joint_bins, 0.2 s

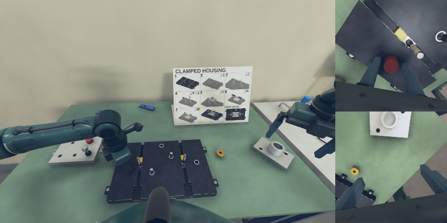R joints 93 92 -82 124 -84 99 -109, 322 -397 187, 1 0 -100, -63 -78 -1, 110. L joints 72 44 -86 122 75 -90 19, 356 140 55, 0 0 -100, -86 -51 0, 42. Torso joints 425. Base. Head -3 40. Camera 114 -5 503, 77 -4 -64, -6 -100 0

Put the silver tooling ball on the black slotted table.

128 128 128 128 128 128 128 255 136 139 136 128 142 122 116 97 128 128 128 128 128 128
